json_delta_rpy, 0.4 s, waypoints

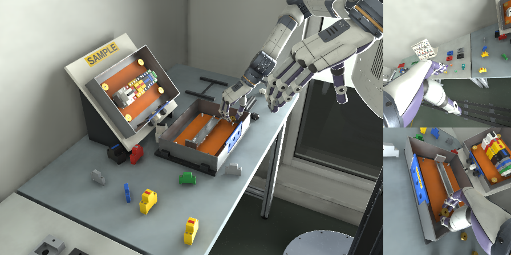R 434 -275 60, 0 -1 -100, 97 26 0, 17, tips 16 31 124, 23 64 125, 6 62 124, -10 43 56, -22 42 51. L 414 333 514, 0 0 -100, -100 0 0, 96, tips 15 12 123, 21 -106 124, 4 -106 125, -13 -107 122, -28 -104 102. Base. Camera 624 859 837, -3 -81 -59, -100 3 0

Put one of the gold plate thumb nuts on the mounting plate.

{"right": {"position": {"x": -1.1, "y": -0.6, "z": -10.0}, "grip": 0.02, "thumb": {"thumb_x": 1.2, "thumb_y": 9.5, "thumb_z": -2.8}, "index": {"index_x": -0.9, "index_y": -6.1, "index_z": -1.2}, "middle": {"middle_x": 0.0, "middle_y": -3.1, "middle_z": -1.1}, "ring": {"ring_x": -0.9, "ring_y": -0.3, "ring_z": -0.1}, "little": {"little_x": 0.4, "little_y": -0.2, "little_z": 0.5}}, "left": {"position": {"x": -0.2, "y": -0.2, "z": 0.2}}}
